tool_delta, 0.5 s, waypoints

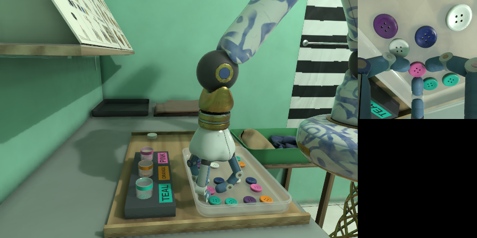R 69 280 403, 0 100 0, 59 0 -81, 25, tips 0 -20 133, 18 10 133, -18 10 133. Base. Camera 1092, 1 28 96, 100 -2 0

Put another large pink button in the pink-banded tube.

R500500500500500501481t500504500i496497500m504497500 B500500500
